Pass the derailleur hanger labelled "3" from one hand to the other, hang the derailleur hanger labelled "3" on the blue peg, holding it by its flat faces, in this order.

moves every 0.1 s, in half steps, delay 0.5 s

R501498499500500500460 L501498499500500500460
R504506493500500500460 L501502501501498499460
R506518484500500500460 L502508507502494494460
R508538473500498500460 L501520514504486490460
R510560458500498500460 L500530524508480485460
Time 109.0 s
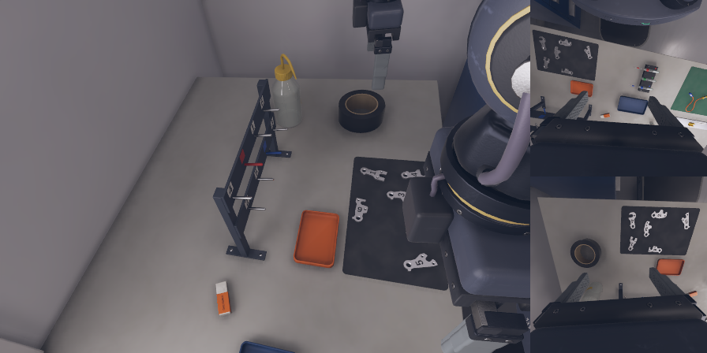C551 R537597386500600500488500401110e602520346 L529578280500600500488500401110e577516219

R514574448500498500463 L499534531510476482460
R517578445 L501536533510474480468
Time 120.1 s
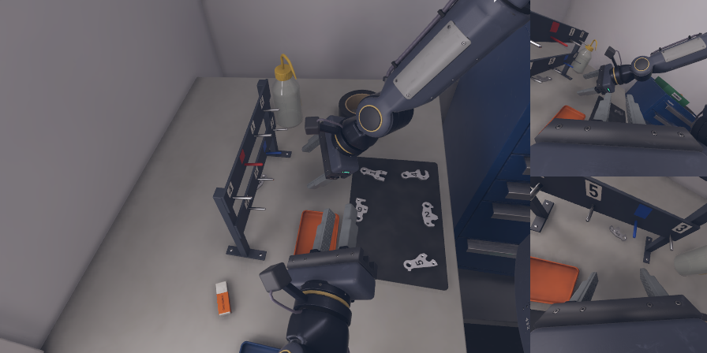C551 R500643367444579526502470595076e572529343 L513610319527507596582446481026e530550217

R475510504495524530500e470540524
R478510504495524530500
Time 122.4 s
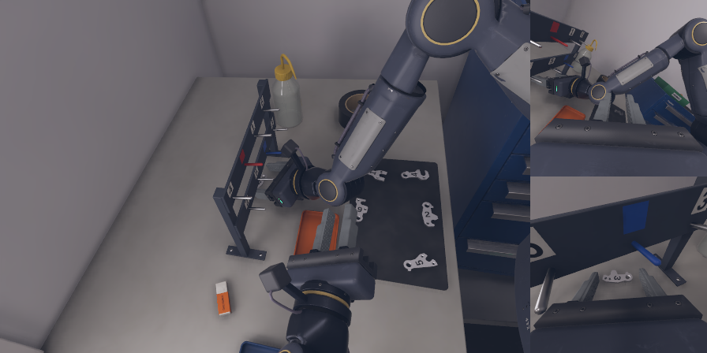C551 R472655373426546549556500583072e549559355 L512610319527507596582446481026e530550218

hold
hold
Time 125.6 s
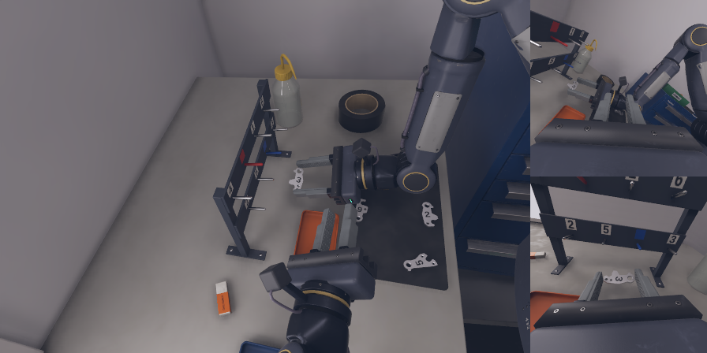C551 R496641360404524517511475596058e564551365 L513610319527507596582446480026e529551218

R516476476519468509500 L505510507501500501500
R517478478519470509500 L503512508
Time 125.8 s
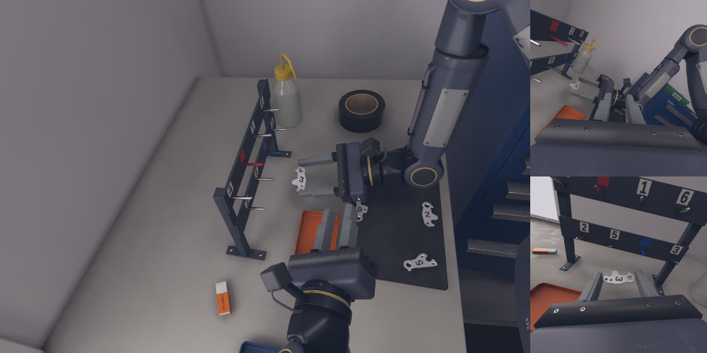C551 R498639358402519508501469595058e565551366 L513611319527507596582446481026e529551218

R519478479519470509500 L502514510
R519478479519470509500 L503514511
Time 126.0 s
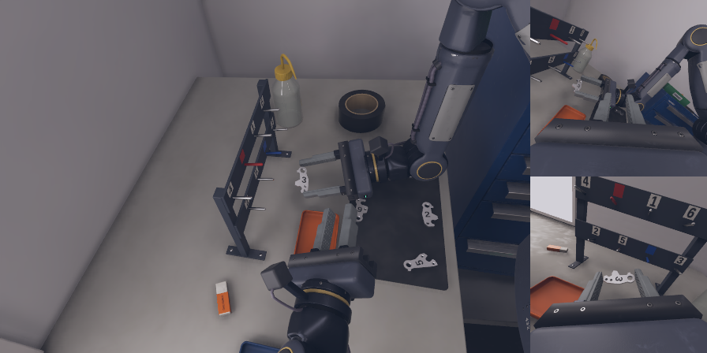C551 R499637356401517500494464593058e566550367 L513611320527507596582446480026e529551218

R519478479520468510500 L505514510
R518478476520468510500 L505516510
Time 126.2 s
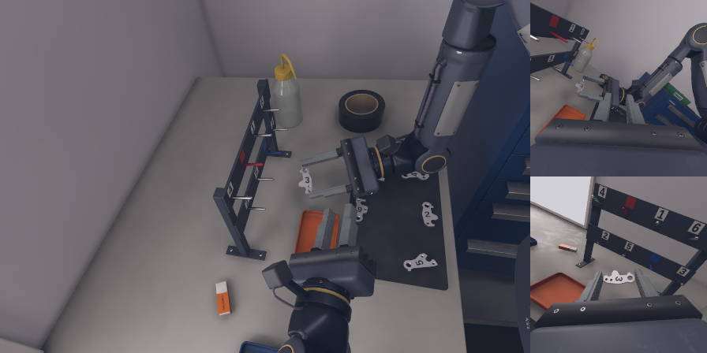C551 R501634353402513487483455588058e568549367 L513613321527507596582446480026e528553219

R520480478519470509500 L503516511
R519480479517470507500 L503514511
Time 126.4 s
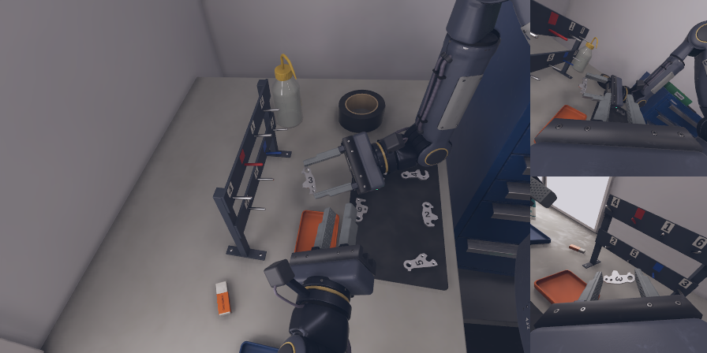C551 R502633352403512480477450584058e569548367 L513614322527507596582447480026e528554220

R520480480519470509500 L505512510
R521480479519470509500 L503512508
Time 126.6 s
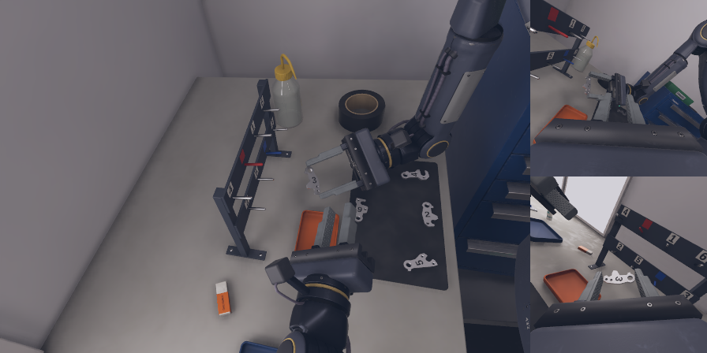C551 R504630350405510470469444577058e570547367 L513616324527507596582447480026e527555221

R521480476519468509500 L502512507499502501500
R520482478519468509500 L503510505
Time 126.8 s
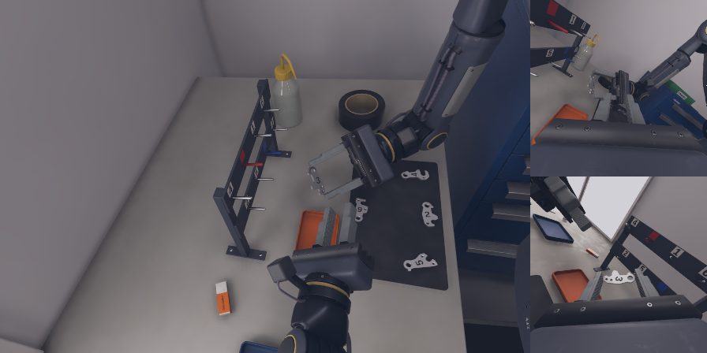C551 R507628347410510457462435566058e572545366 L514618325527507596582447480026e526557223

R520482480519470509500 L502506504
R522482482519472509500 L503506503
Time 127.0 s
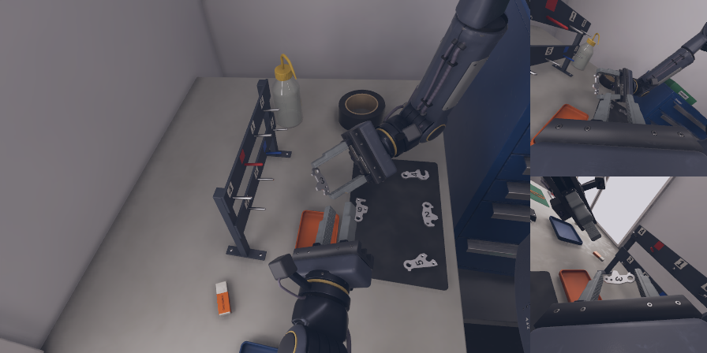C551 R509626345415510448457430557058e573543366 L514620327528506596582447480026e525559224

R519484482516474506500 L503504503
R513488488512482505500 L503502503
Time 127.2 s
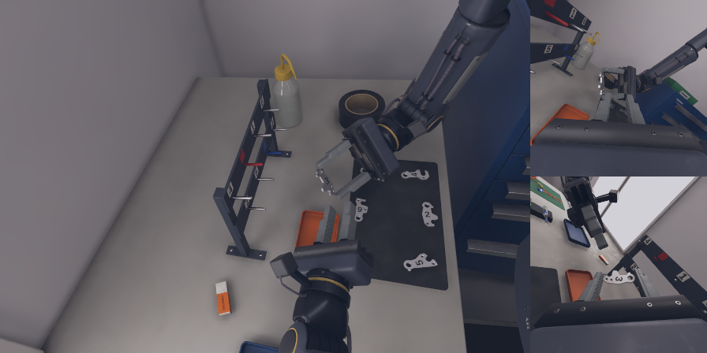C551 R511624343419511442454426550058e574543365 L514621327528507596582447480026e525559224

R507492493506492502500 L501502501
hold
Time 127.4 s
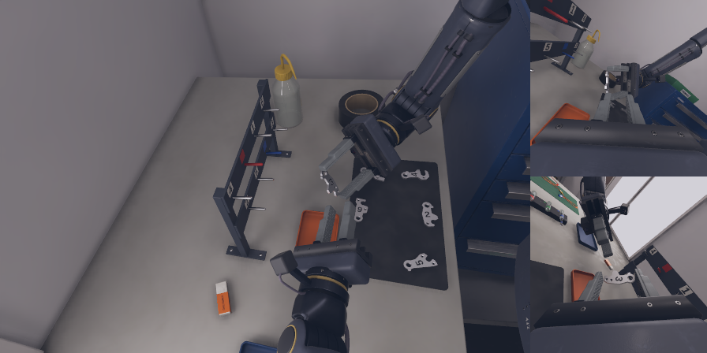C551 R513623341426513433452421538058e574541364 L514622328528507596582447480026e525560225

hold
hold
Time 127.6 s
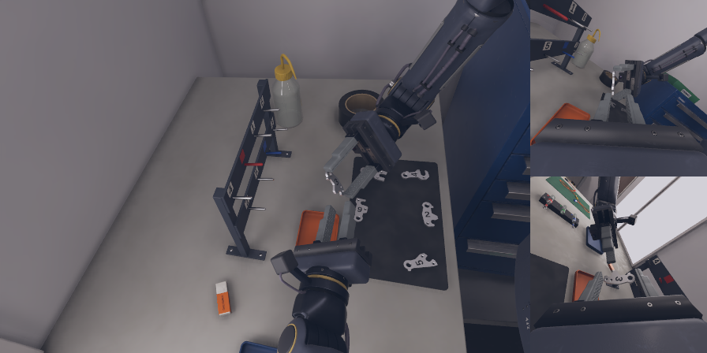C551 R515621339435516426450417526058e576539362 L514623329528507596582447480026e524561226

L506500511
L510502528501498499500e500510524
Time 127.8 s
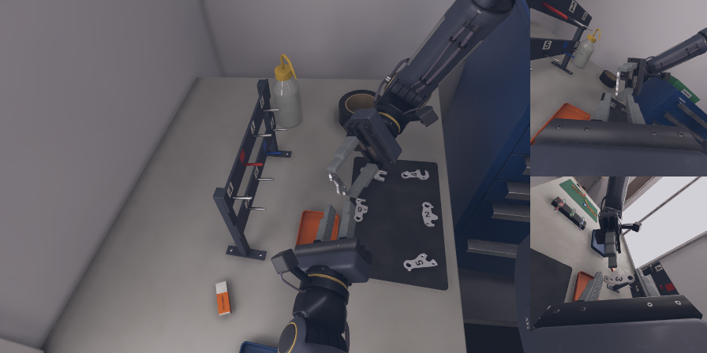C551 R516620338437517424451416522058e576538362 L514623329528507596582447480026e524562226

L513502536e500514530
L512504535501500499500e500514527
L512502529e500514521
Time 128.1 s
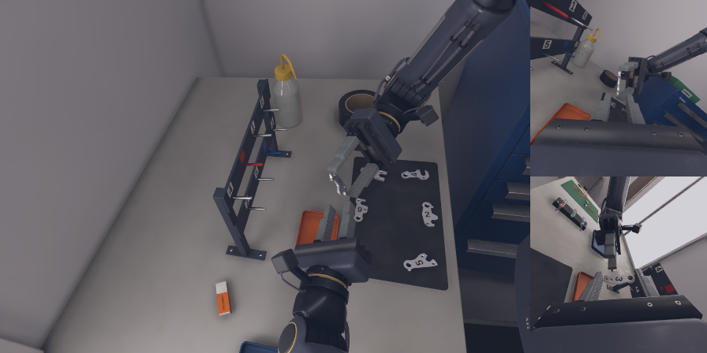C551 R516620338437517424450416522058e576538362 L514623329528507596582447480026e524562226

L510500525e503508518
hold
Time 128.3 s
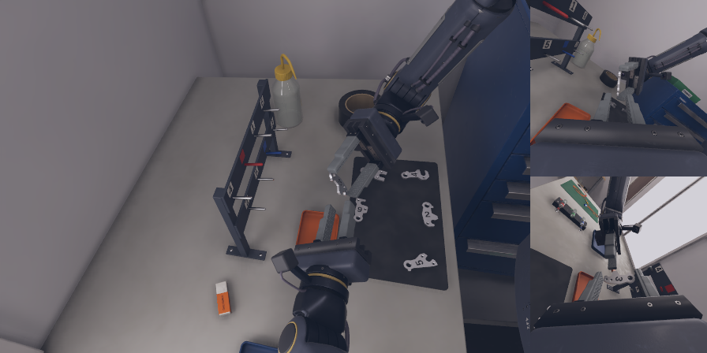C551 R516620338437517424450416522058e576538362 L515623331528507596582447480026e524562228

L503498503
hold
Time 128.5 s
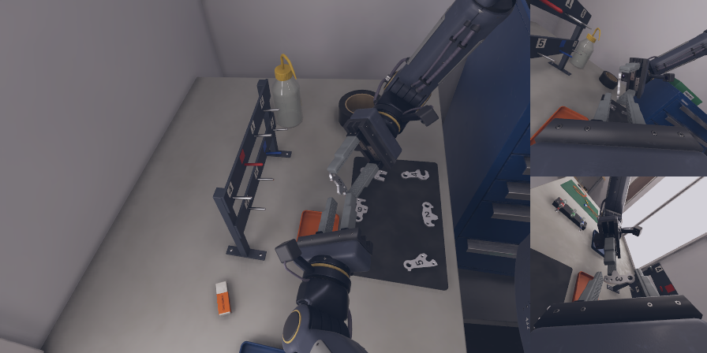C551 R516620338437517424450416522058e576538362 L516624334528507596582447480026e524563230

L501498499501500501474
hold
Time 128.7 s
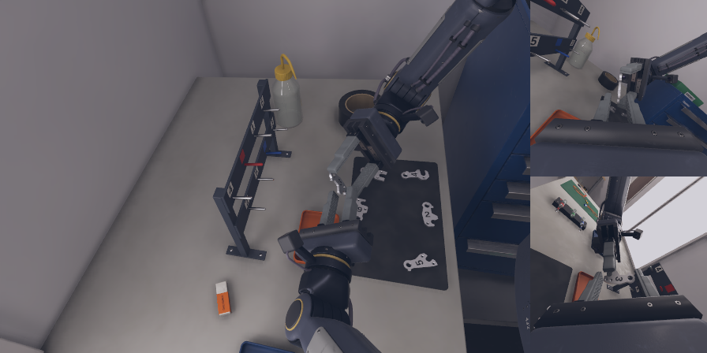C551 R516620338437517424450416522058e576538362 L517624338528506596582446479026e524564232

hold
hold
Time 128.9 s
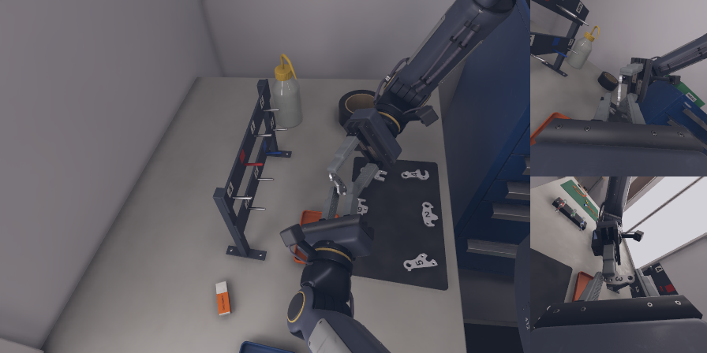C551 R516620338437517424450416522058e576538362 L517625340528506596582446480026e525565234

L503498497
hold
hold
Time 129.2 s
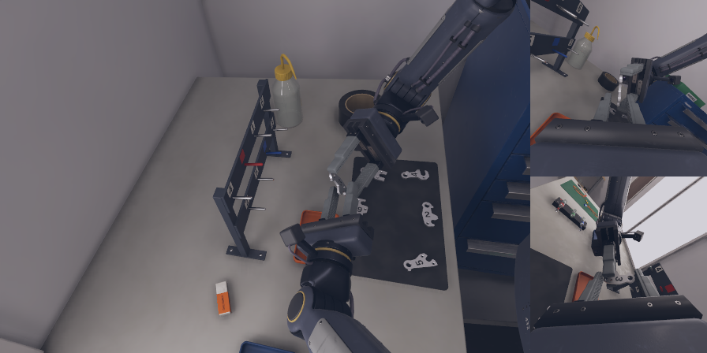C551 R516620338437517424450416522058e576538362 L517625340528506596582447479026e525565234

hold
hold
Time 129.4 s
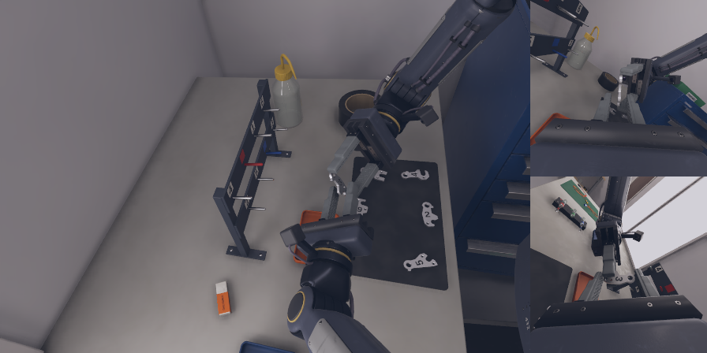C551 R516620338437517424450416522058e576538362 L517625340528506596582447479018e525565234

hold
R501498499501500501522
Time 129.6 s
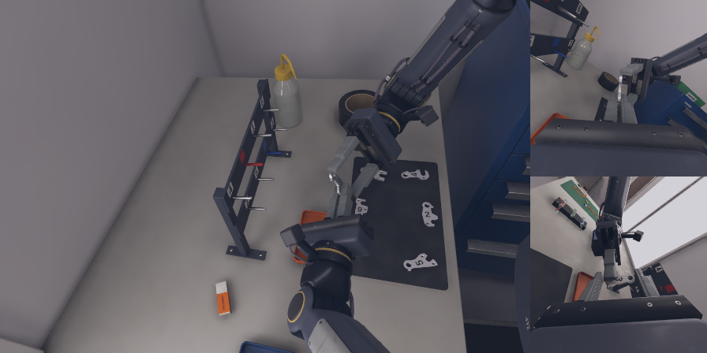C551 R516620338437517424450416522058e576538362 L517625340528506596582447479004e525565234

hold
hold
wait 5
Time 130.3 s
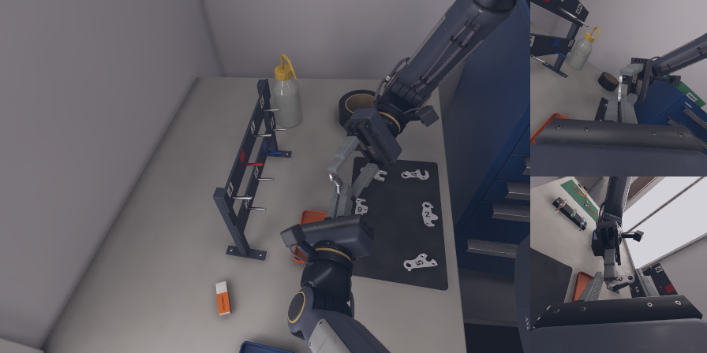C551 R516620338437517424451416521058e576538362 L517624340528506596582447479004e525565234

R510496506
R523494523
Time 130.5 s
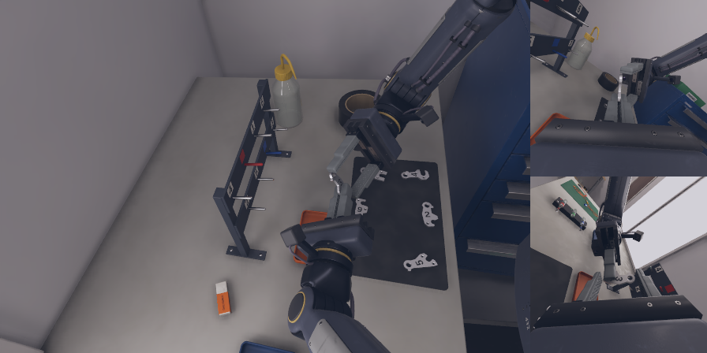C551 R516620338437517424451416521069e576538362 L517625340528506596582447479004e525565234

R529484542499502501500 L500500503500498500500
R528470559500508503500 L498502509500496503500
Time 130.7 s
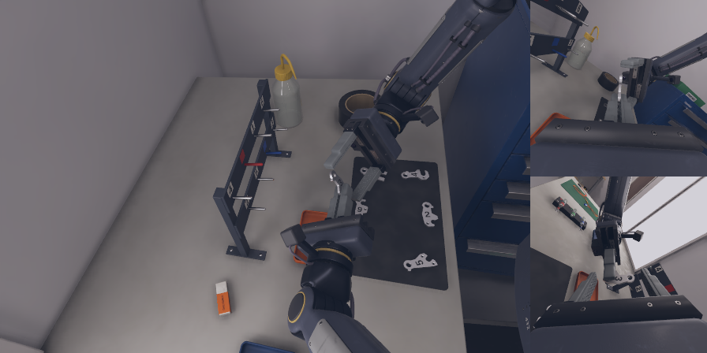C551 R516620338437517424451416521080e576538362 L517625340528506596582447479004e525565234

R513456567503518503500 L493508520500492506500
R491444567502528504500 L485516535502488510500
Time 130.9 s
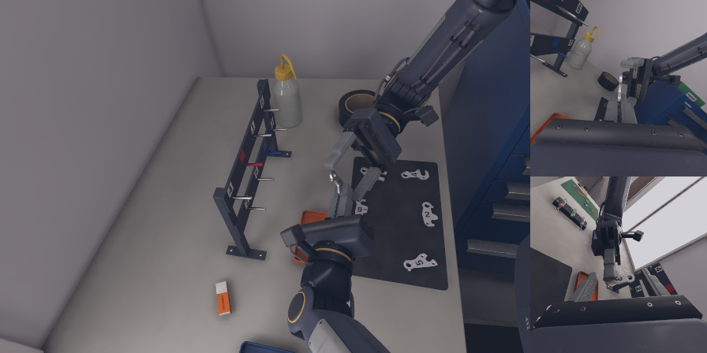C551 R517620339437517424451416521080e577538362 L517625340528506596582447479004e525565234

R474438562503534505500 L480522544503484511500
R470434564503536505500 L476526551502480513500
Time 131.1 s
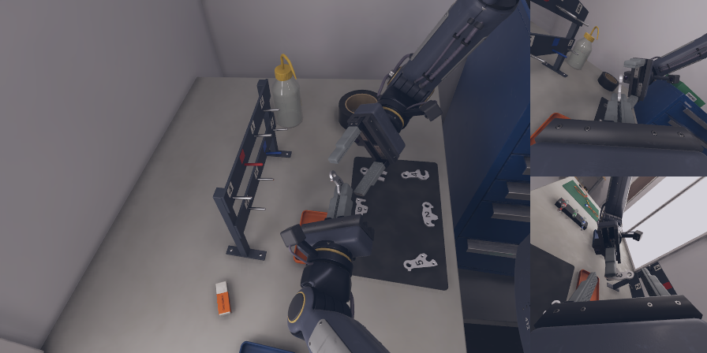C551 R519619342437517424451416521080e578538362 L517625340528506596582447479004e525565234

R470434561503536505500 L476524551501478514500
R470434564503536508500 L476526554502478515500
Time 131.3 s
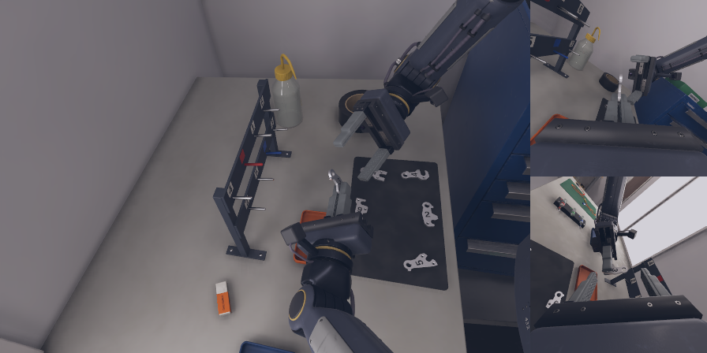C551 R521614351432517429453415524080e583535362 L516626342525506597584448482004e524566235

R471434563503536508500 L476524554502480515500
R471436563503534505500 L476524551502480513500
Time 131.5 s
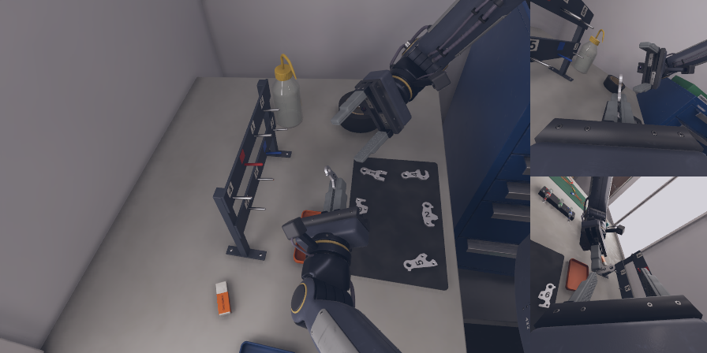C551 R519609357426516435457414528080e585534362 L515627346521506598586451485004e524568236

R476442554503530505500 L474522547502480513500e510540541
R484458539502524504500 L473520540502482513500
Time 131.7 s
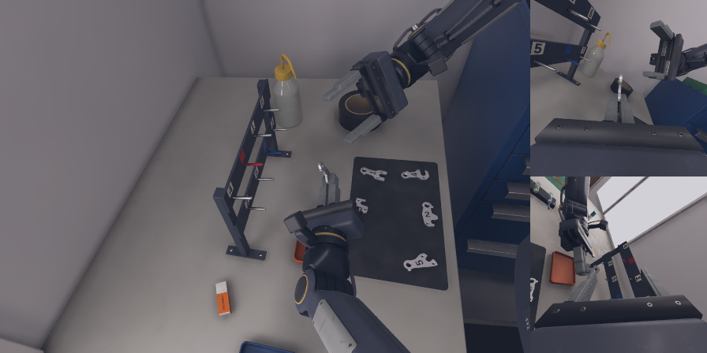C551 R515601365416515448464413533080e591528357 L511631353512507599590456493004e524573241

R493476520500514503500 L468514530502486510500
R498488506 L467510522
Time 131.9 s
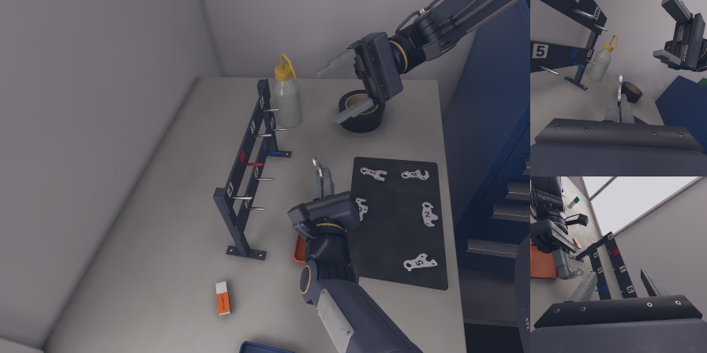C551 R511594372409513460471411536080e594526355 L508634359504506600592462499004e524578244

L470506516
L475504510
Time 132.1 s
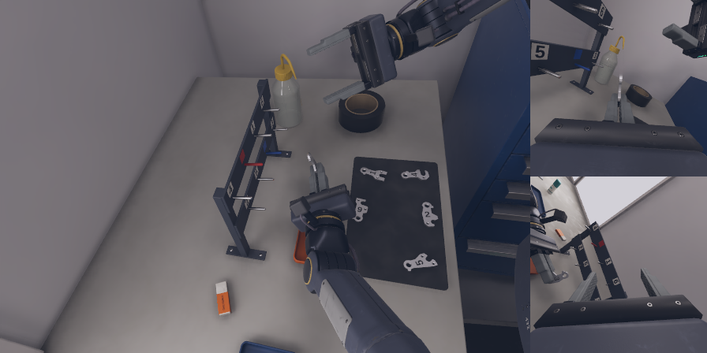C551 R509589377406512469476411538080e596525354 L506636363498506600593465504004e524580246

L483500504
hold
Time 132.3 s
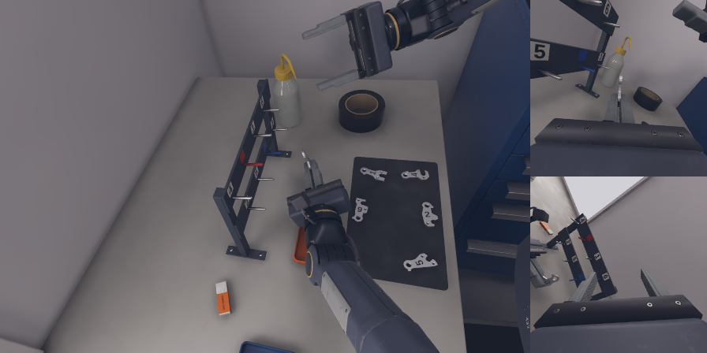C551 R507585381403511476480410540080e599523352 L502638368491505600595469510004e526586252

hold
R501498499
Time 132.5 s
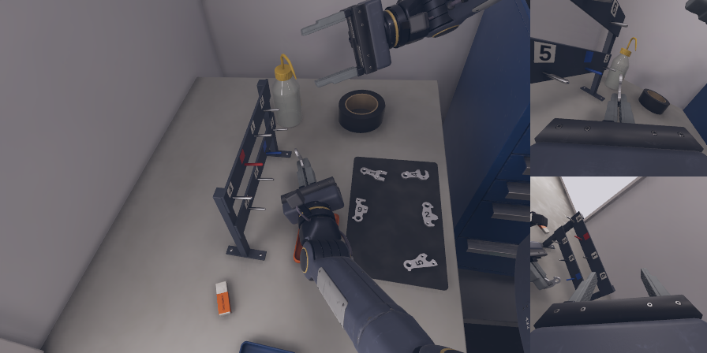C551 R507585382403511477480410540080e599523352 L498640370490505599595470510004e527589254

hold
hold
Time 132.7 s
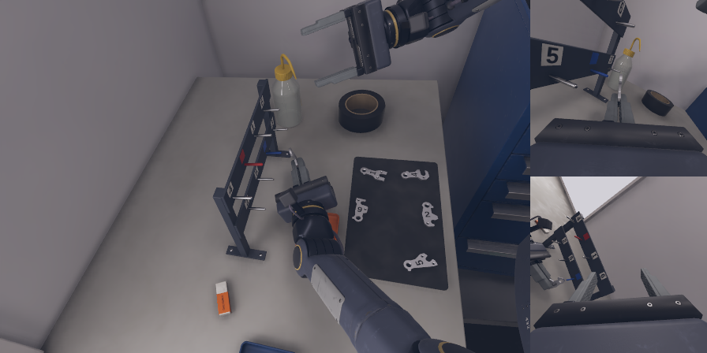C551 R507585382403511477480410540080e599523352 L496640371490505599595470510004e527590255

L492500501
L485502502499500501500
L483504504
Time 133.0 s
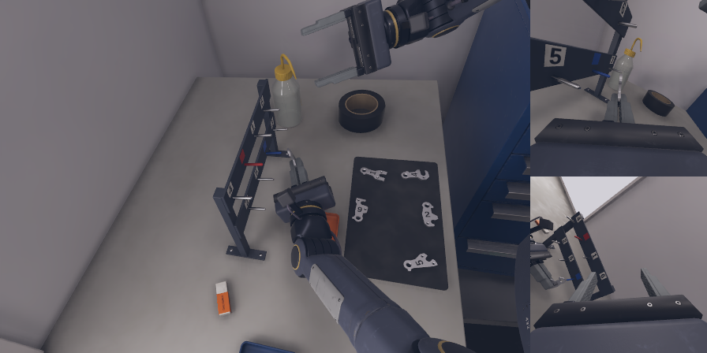C551 R507585382403511477480410540080e599523352 L496640371490505599595470511004e527590255

L485502502
L489500501
L489500501
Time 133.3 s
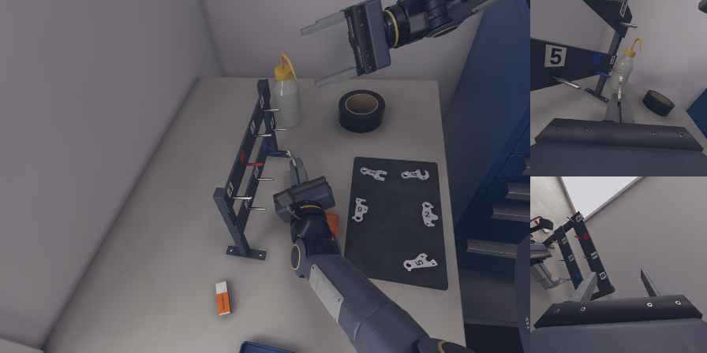C551 R507585382403511477480410540080e599523352 L496640371490505599595470511004e527590255

L487500502
L486500501
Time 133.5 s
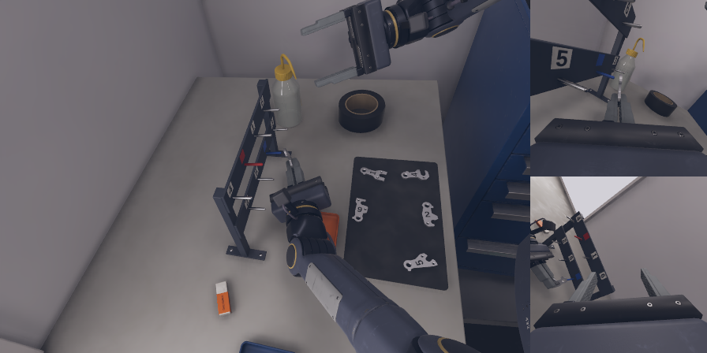C551 R507585382403511477480410540080e599523352 L493641372490505599595470511004e528592256

L485502502
L485502502
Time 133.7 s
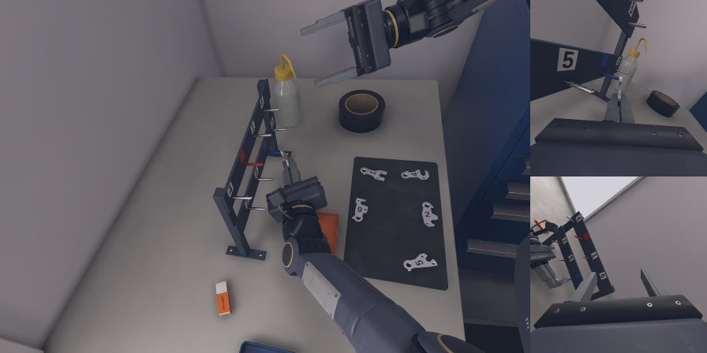C551 R507585382403511477480410540080e599523352 L492641372490505599595470511004e528593257

hold
L499498499
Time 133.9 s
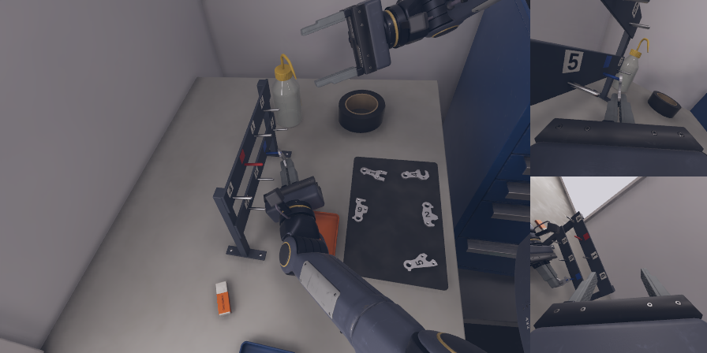C551 R507585382403511477480410540080e599523352 L490641372490505599595470511004e529594258

hold
hold
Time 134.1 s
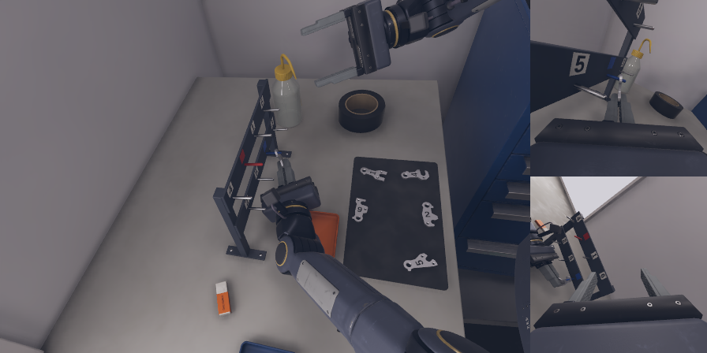C551 R507585382403511477480410540080e599523352 L489641373490505599595470511004e529595258

L503498497500500500514
hold
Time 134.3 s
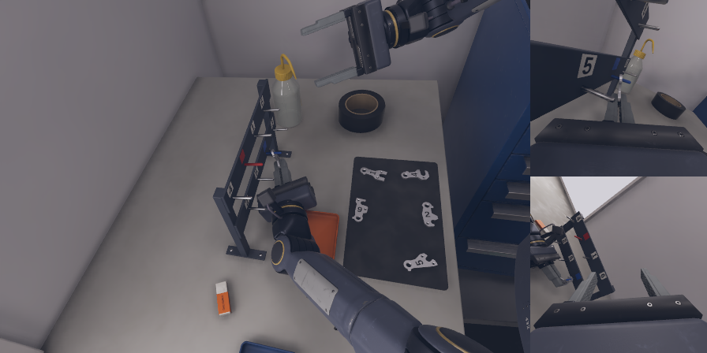C551 R507585382403511477480410540080e599523352 L487642373490505599595470511004e530597259

hold
hold
hold
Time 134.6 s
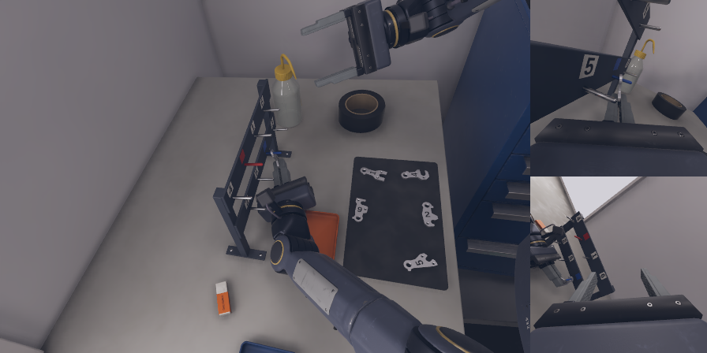C551 R507585382403511477480410540080e599523352 L487642373490505599595470511004e530597259

hold
L501496496
L503496484
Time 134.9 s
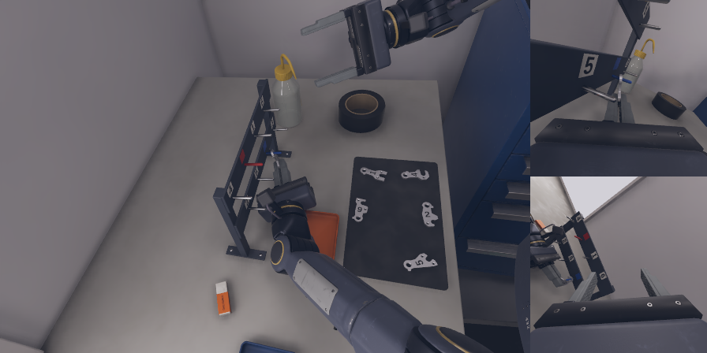C551 R507585382403511477480410540080e599523352 L487642373490505599595470511004e529597259

L505496470
L509496460
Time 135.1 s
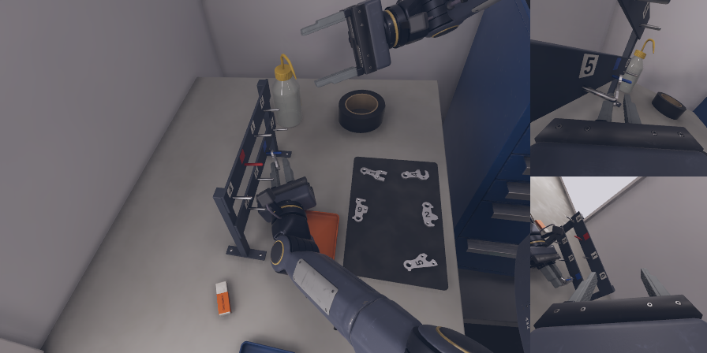C551 R507585382403511477480410540080e599523352 L487642373490505599595470511018e529597259

L513492458
L535486461
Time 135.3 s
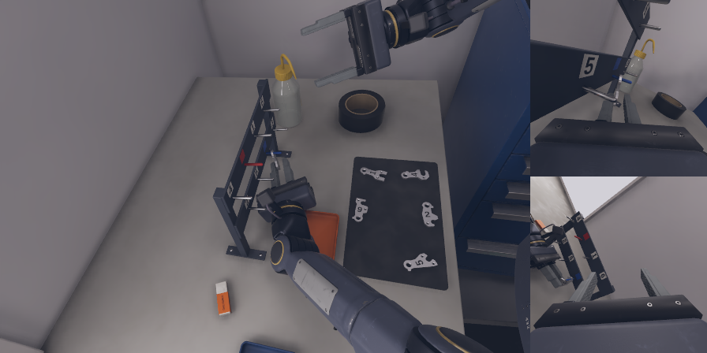C551 R507585382403511477480410540080e599523352 L487642373490505599595470511018e529597259

L559480464e486452461
L573474463e489450464
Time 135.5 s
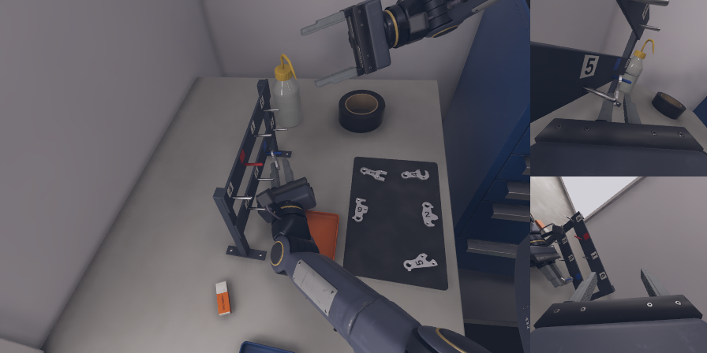C551 R507585382403511477480410540080e599523352 L487642371490505599595470511018e528594256

L573474466501502501532e492458466
L559478472e496468475
